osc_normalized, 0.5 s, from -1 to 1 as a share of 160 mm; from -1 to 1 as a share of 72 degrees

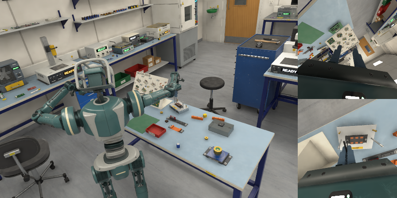R 428 -669 908, 0 0 -100, -94 -34 0, 3. L 501 54 1140, 49 -68 -55, 76 3 65, 36. Base. Camera -1157 7 1883, 84 -22 -50, -32 -94 -12

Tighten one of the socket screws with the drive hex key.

[-0.001, -0.001, -0.036, 0.000, 0.000, 0.000, 0.99, 0.000, 0.000, 0.000, 0.000, 0.000, 0.000, 0.35, 0.000, 0.000, 0.000]
